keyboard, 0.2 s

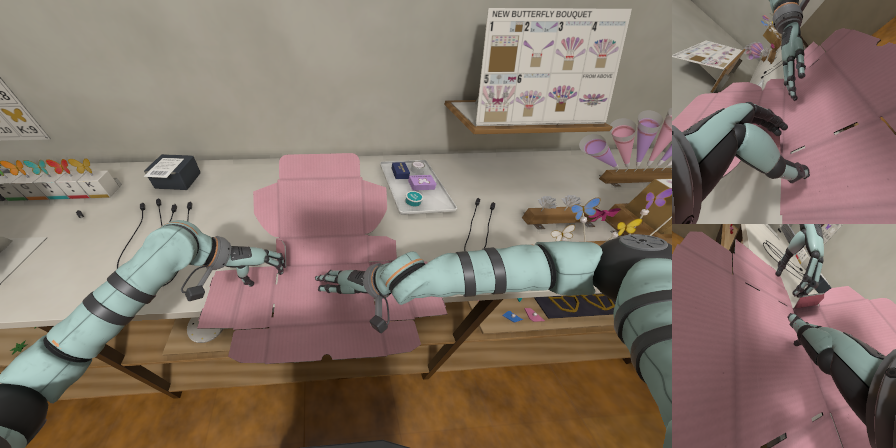R 28 535 299, -7 100 4, -79 -8 60, 13, tips 47 87 62, 23 117 85, 3 108 102. L -158 500 334, 16 98 8, -90 18 -40, 57, tips 13 -5 105, 17 -74 105, 3 -75 105. Base. Camera 1367, 1 70 71, 100 -1 0

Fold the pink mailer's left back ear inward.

R> d2 r39 w2 k8 e3 l11 z8 index 0 1 -2 middle 0 21 -14 L> a11 r8 s34 i3 q8 l4 middle 0 2 0
